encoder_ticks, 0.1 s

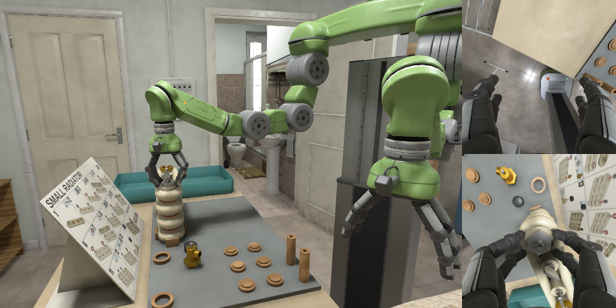R joints 17 16 56 43 114 154 140, 569 -344 206, 0 0 -100, 74 -67 0, 43, tips 19 -30 146, 18 30 147, -18 30 146, -18 -30 147. L joints 8 -25 90 53 74 -164 156, 459 252 211, 0 0 -100, 0 -100 0, 126, tips 18 74 147, 18 -74 147, -18 -74 147, -18 74 147. Torso joints 835. Base. Camera 925 392 458, -62 -75 -21, -77 64 -2
2237,2234,2682,2537,3349,3805,3637,43,19,-30,146,18,30,147,-18,30,146,-18,-30,147,2142,1760,3075,2653,2892,183,3822,126,18,74,147,18,-74,147,-18,-74,147,-18,74,147,835,0,0,2048

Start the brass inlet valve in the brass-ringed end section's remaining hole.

2237,2234,2682,2537,3348,3805,3638,44,18,-29,146,18,30,146,-18,31,146,-18,-31,146,2141,1759,3075,2653,2892,183,3822,126,18,74,147,18,-74,147,-18,-74,147,-18,74,147,835,0,0,2048
